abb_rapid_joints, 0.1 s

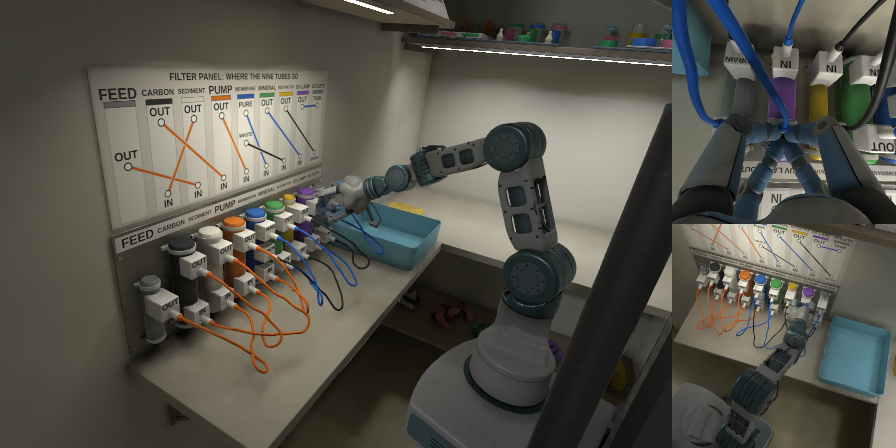R joints 74 -73 19 107 -17 -3 -60, 685 -73 1058, 81 27 -51, 8 82 57, 7, tips 0 -17 154, 14 0 154, 0 8 150, -8 0 150. Torso joints 578. Base. Camera -101 664 1472, 64 -65 -40, -68 -72 8
MoveAbsJ [74.4,-73.4,18.7,106.9,-16.7,-3.1,-59.6], vmax, fine, tool0;
g_MoveTo 6.5;
Set_thumb [0.0,-17.3,153.5];
Set_index [13.7,0.0,153.9];
Set_middle [0.0,8.3,150.1];
Set_ring [-7.5,0.0,150.4];
Set_torso [578.3];
Set_base [0.0,0.0,0.0];

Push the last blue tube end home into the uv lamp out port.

MoveAbsJ [73.7,-73.3,19.6,106.2,-16.5,-4.1,-59.6], vmax, fine, tool0;
g_MoveTo 0.0;
Set_thumb [0.0,12.1,133.5];
Set_index [-27.1,0.0,115.5];
Set_middle [0.0,-25.0,118.7];
Set_ring [25.6,0.0,118.9];
